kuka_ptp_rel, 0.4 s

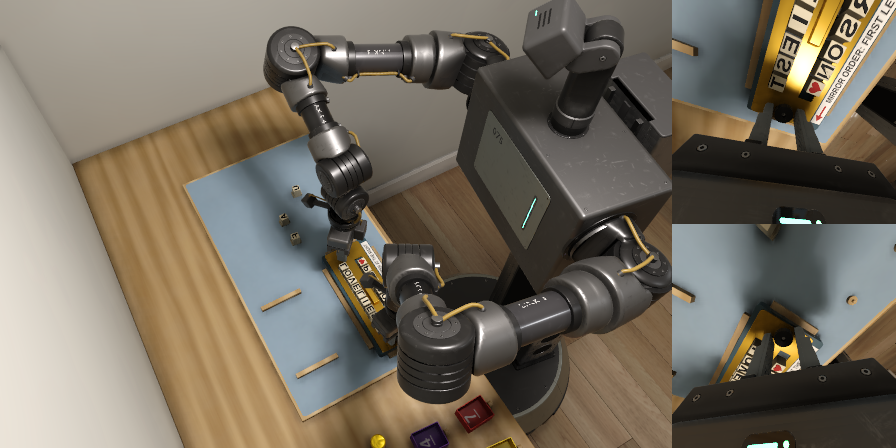R joints 102 16 -113 123 -67 -1 50, 409 -122 867, 0 0 -100, -58 -81 0, 30. L joints 107 10 -120 128 -59 -3 -50, 376 104 866, 0 0 -100, -96 -28 0, 30. Torso joints 695. Base. Camera 655 539 2061, -18 -51 -84, -94 34 -1

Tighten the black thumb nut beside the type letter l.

R: PTP_REL {A1 1.02, A2 -0.57, A3 -1.65, A4 -0.11, A5 1.79, A6 0.33, A7 -47.32}
L: PTP_REL {A1 -0.91, A2 0.52, A3 1.01, A4 0.05, A5 -1.30, A6 -0.38, A7 46.97}
